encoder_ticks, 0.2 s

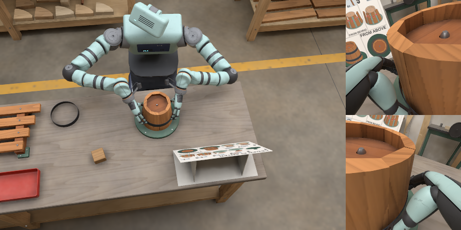R joints 92 68 -58 119 88 -69 104, 562 -67 900, -7 52 -85, 100 7 -4, 81, tips 9 -14 101, 20 93 103, 4 90 105. L joints 83 58 -43 126 88 -104 132, 546 72 900, 6 -47 -88, -98 -20 4, 81, tips 4 11 101, 19 -91 104, 3 -90 105. Torso joints 100. Base. Camera 1315 -31 2381, -45 7 -89, 7 100 4
3097,2821,1392,3397,3054,1259,3236,81,9,-14,101,20,93,103,4,90,105,2988,2707,1564,3478,3045,869,3554,81,4,11,101,19,-91,104,3,-90,105,100,0,0,2048

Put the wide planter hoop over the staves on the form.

3092,2805,1385,3399,3044,1262,3240,77,24,-5,103,25,81,106,4,90,105,2984,2693,1560,3473,3036,879,3543,73,16,6,102,27,-73,108,3,-90,105,100,0,0,2048
